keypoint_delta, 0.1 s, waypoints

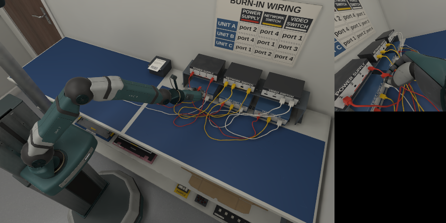R 86 793 754, 33 49 81, 89 12 -43, 1, tips 14 35 124, 16 58 125, 6 45 62. Base. Camera 1819, -8 78 62, 100 10 0

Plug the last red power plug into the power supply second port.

R502486501504498500496497504t503516494i503483493m500500500 B500500501
